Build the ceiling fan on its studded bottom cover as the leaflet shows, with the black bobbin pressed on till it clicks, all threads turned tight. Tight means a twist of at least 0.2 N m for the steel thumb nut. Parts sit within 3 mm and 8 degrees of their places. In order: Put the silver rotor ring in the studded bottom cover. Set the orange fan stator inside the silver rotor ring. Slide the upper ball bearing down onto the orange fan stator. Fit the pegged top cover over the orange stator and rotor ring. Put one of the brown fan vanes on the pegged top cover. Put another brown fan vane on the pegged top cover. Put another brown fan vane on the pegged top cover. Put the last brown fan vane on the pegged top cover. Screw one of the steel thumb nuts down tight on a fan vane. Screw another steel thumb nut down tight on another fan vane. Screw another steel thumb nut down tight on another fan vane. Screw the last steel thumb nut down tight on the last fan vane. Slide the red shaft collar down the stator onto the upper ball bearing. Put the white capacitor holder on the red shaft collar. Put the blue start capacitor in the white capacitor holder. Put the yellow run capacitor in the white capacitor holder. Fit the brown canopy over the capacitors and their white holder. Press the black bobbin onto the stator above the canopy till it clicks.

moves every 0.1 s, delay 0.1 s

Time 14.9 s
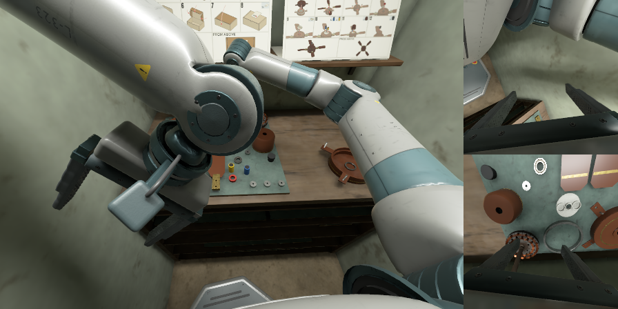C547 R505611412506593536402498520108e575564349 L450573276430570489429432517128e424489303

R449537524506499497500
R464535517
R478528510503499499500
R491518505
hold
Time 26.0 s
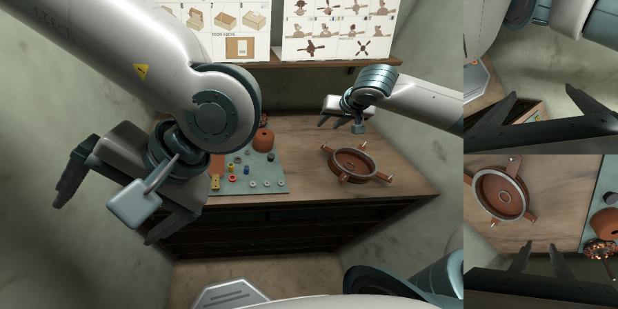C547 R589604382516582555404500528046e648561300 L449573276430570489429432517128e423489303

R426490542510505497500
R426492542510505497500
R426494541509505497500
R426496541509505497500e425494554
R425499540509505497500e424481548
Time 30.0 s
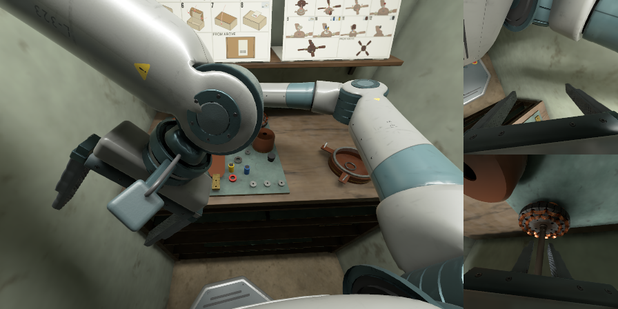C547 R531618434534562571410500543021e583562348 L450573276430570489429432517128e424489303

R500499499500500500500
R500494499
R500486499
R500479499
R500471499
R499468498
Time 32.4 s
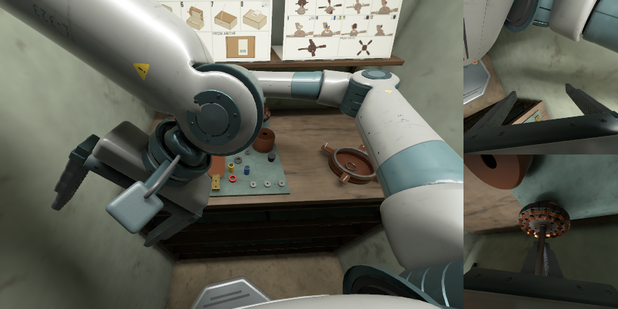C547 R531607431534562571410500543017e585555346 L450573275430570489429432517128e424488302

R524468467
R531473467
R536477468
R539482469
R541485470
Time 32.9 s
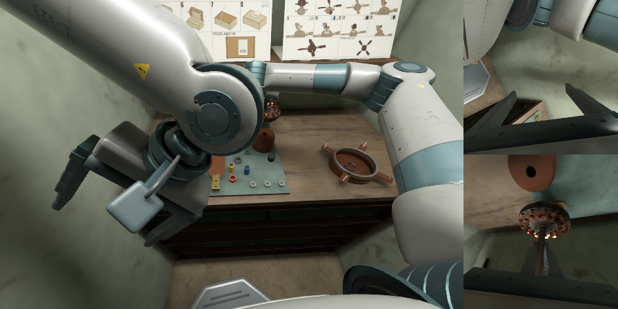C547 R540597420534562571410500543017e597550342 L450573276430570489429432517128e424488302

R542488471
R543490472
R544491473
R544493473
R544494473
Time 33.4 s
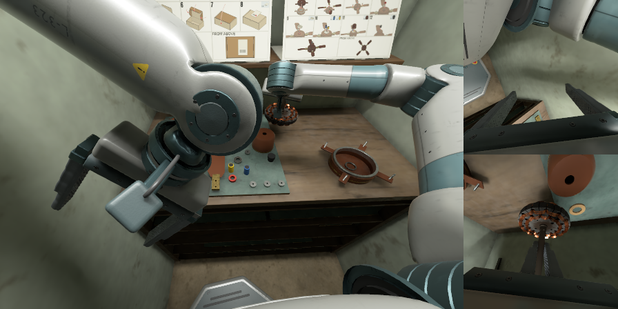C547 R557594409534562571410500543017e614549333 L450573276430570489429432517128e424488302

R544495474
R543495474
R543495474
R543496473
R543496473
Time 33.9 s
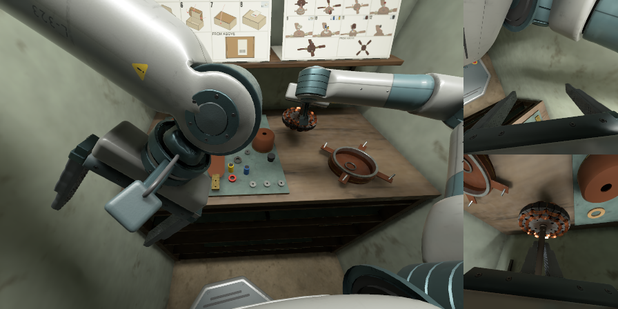C547 R575595400534562571410500543017e630550320 L450573276430570489429432517128e423489302

R543497473
R542498472
R542498471
R541498471
R541499470
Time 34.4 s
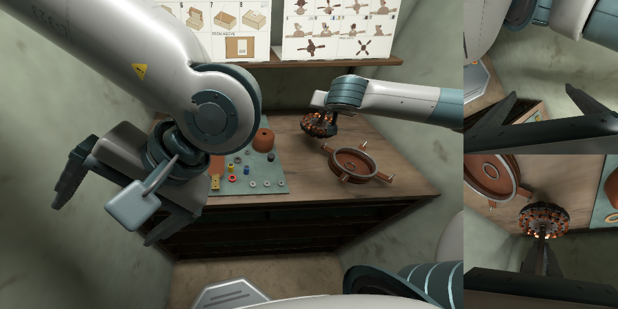C547 R592596390534562571410500543017e644553304 L449573276430570489429432517128e423489302

R540500469
R539501468
R538502467
R536503465
R535505464
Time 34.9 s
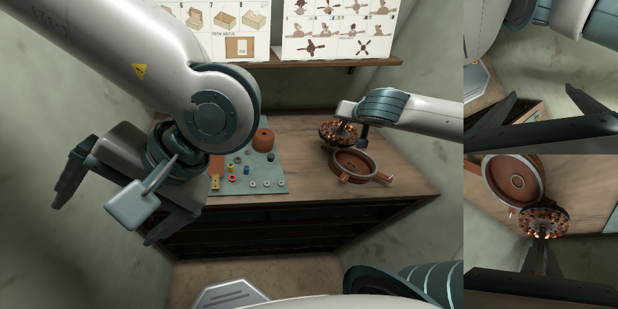C547 R608599380534562571410500543017e655556284 L449573276430570489429432517128e422489302

R532508463
R529512463
R523517466
R516520471
R509519480
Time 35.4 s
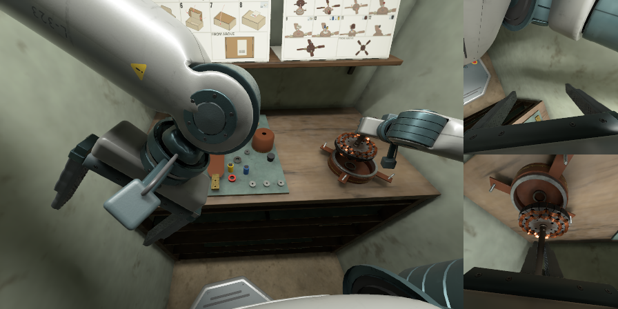C547 R621604367534562571410500543017e661558262 L449573276430570489429432517128e422489303

R504514487
R501507493
hold
hold
hold
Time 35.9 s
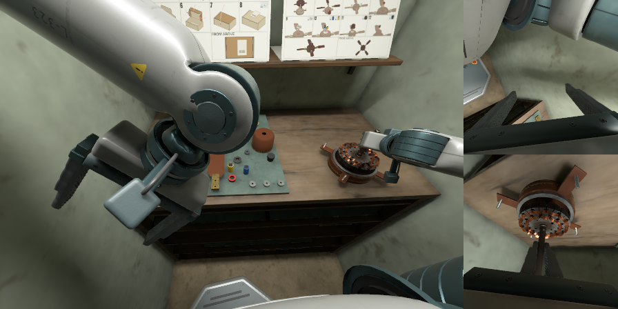C547 R624612362534562571410500543017e662558257 L449573276430570489429432517128e422489303

hold
R498495497
R498497497
R498499497
R498500496
R498500496e500503499
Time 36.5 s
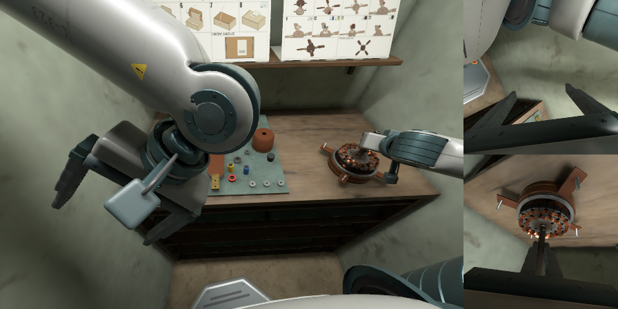C547 R624613362534562571410500543017e662558257 L449573276430570489429432517128e422489303

R497500497e499503501
R497500497e499503502
R498500498e499502501
R498501497
R498501497
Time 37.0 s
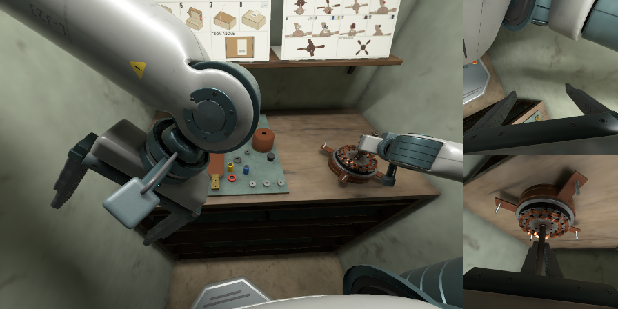C547 R624615362534562571410500543017e662559257 L449573276430570489429432517128e422489303

R498501497
R498501497
R498500497
R498501497
R498501497
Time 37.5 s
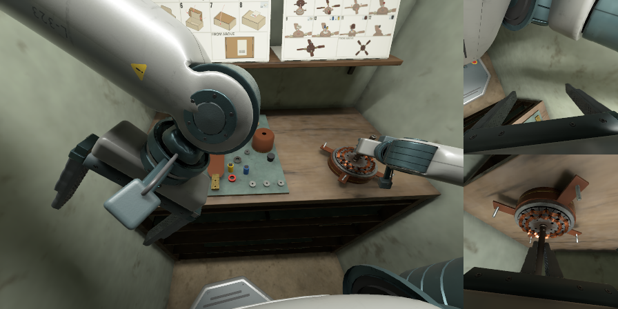C547 R624618362534562571410500543017e662559258 L449573276430570489429432517128e422489303

R498500497
R498499497
hold
R499500497
hold
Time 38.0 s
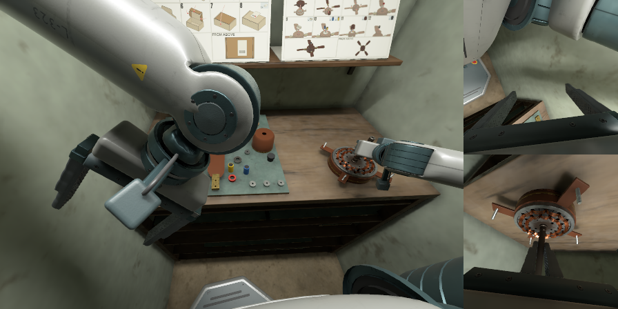C547 R624620362534561571410500543017e662560259 L449573276430570489429432517128e423489303

hold
R499495498501500499500
hold
hold
R499495498
R498494497
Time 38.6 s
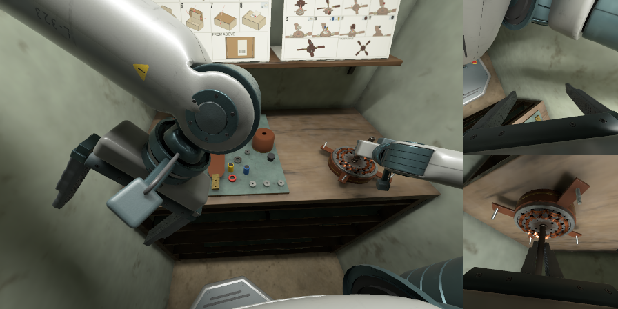C547 R624619362534561571410500543017e662559258 L449573276430570489429432517128e423489303

hold
hold
hold
R498494497
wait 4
R499498498500500500529
hold
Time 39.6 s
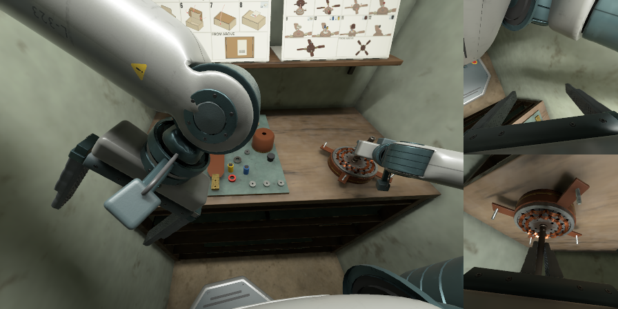C547 R624619362535561572410500543017e662559258 L449573276430570489429432517128e422489303

hold
hold
R500498500
R500491500499500501500
R500477500
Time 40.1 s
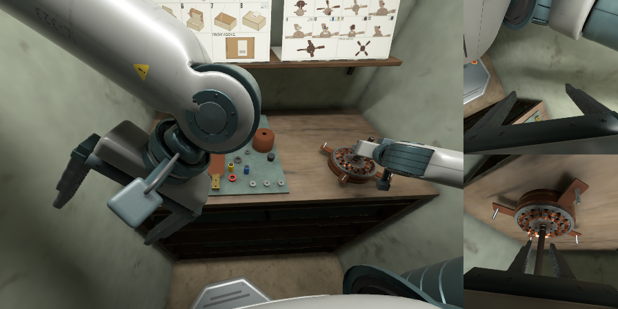C547 R624619362534561572410500543046e662559259 L450573277430570489429432517128e423489304

R500459499
R498445499498500501500
R496436499495500502500
R490435501492500504500
R478440504489500505500
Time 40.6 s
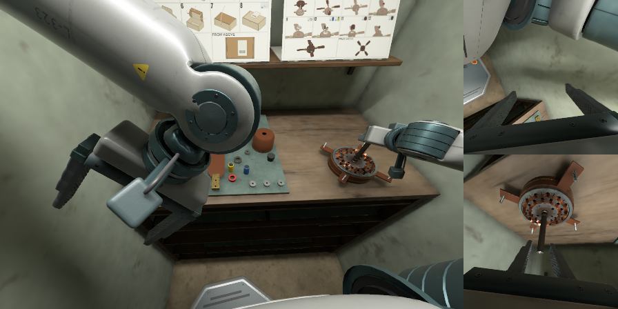C547 R624604362533563570410500543046e663559257 L449573277430570489429432517128e423489304

R464451507488500506505
R448466509487500506500
R438482508487500505500
R431496507487500505500e471479576
R429506504487500506500e467481572
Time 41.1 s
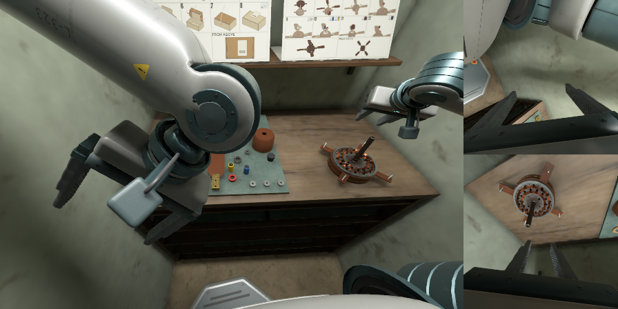C547 R610587365528576559410499543051e658554277 L449573277430570489429432517128e423489303

R429511502487500506500e465483567
R430515499487500506500e462486563
R430517498487500506500
R430519498487500506500
R429519497487500506500
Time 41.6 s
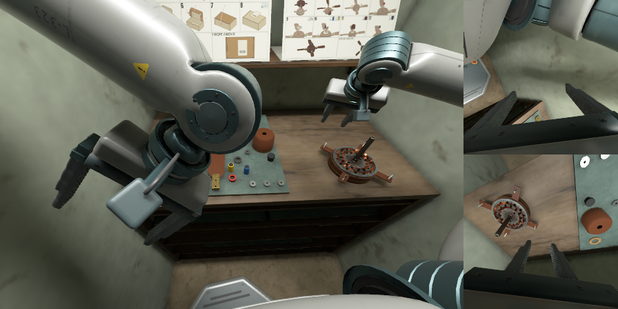C547 R583591367522587545410500543051e645547304 L450573276430570489429432517128e423489303

R429519496487500507500
R429519495487500507500e452498547
R430519495487499507500
R430519495487499506500
R430520495487499506500
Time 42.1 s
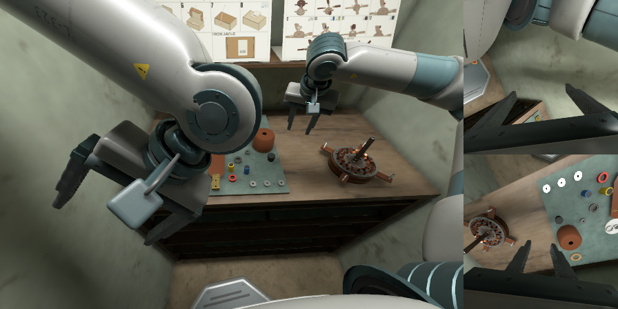C547 R556599366514595528410500544051e627546324 L450573276430570489429432517128e423489303

R430520495487500507500
R430521495487500507500
R431522496487500507500e449512529
R433526497488500506500
R436530499490500505500
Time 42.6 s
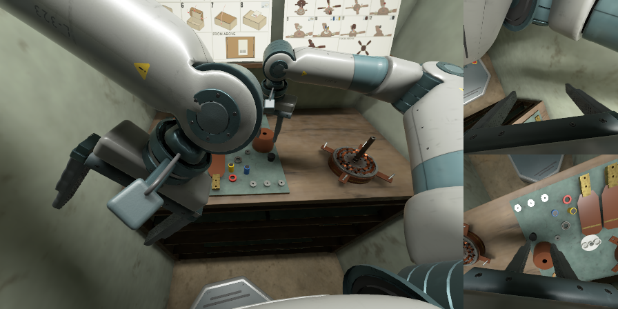C547 R529608365505599510410501543051e607549338 L450573276430570489429432517128e424489303

R443537502493500504500
R455544503
R469546504
R482541502
R492529501
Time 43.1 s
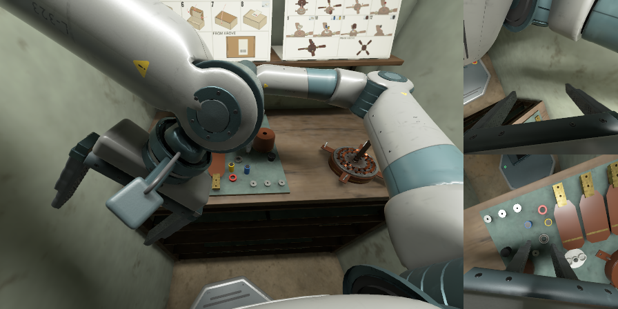C547 R508622366501600500410501543051e590557346 L450573276430570489429432517128e424488302

R497516500
R499507499
hold
hold
hold
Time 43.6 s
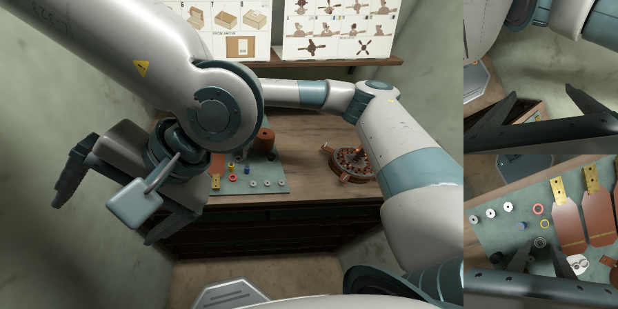C547 R506630367500600500410500543051e588562346 L450573276430570489429432517128e424488303

hold
hold
R500499499
R500500500
R500501500
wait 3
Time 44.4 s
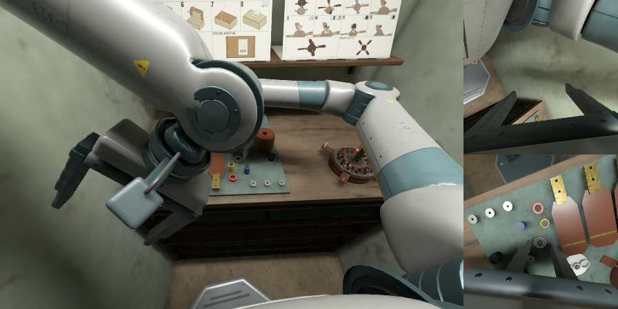C547 R506631367500600500410500543051e588562346 L450573276430570489429432517128e424488303

R500508498
R501516498
R501523498
R501523498
R500516499
hold
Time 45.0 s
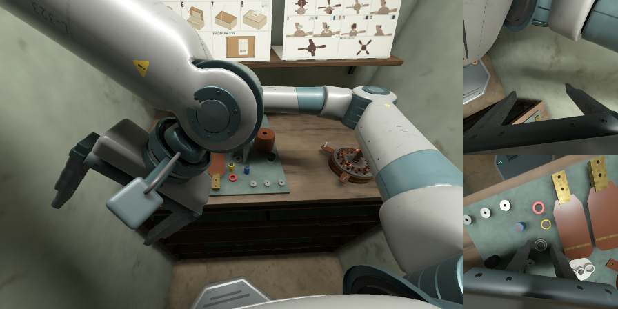C547 R506637367500600500410500543051e588566346 L450573276430570489429432517128e424488303

hold
hold
R500499499500500500460
R500499499500500500460
R500499499500500500466
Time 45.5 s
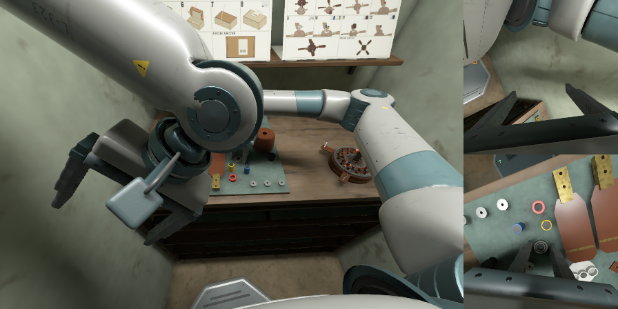C547 R506639367500600500410500543034e588567346 L450573276430570489429432517128e424488303

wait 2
R499495499
R499491499
R499488499
R499488498
R499491498
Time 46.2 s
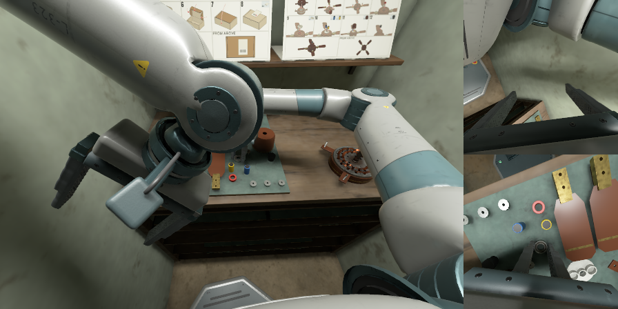C547 R507637367500600500410500543034e589566346 L450573276430570489429432517128e424488302

hold
hold
hold
hold
R501489499
R504477499
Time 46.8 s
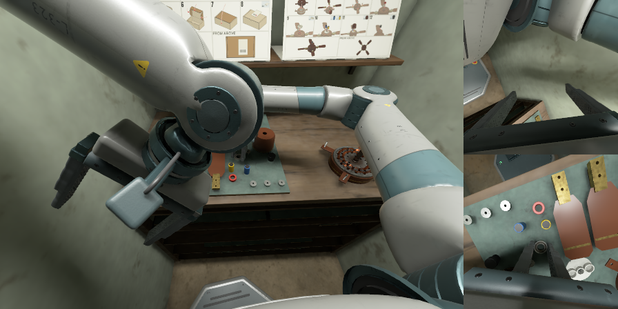C547 R506635367500600500410500543034e589565346 L450573276430570489429432517128e424488302

R514460499
R525448499
R541442498
R554442498e544469482
R565447498e554472475
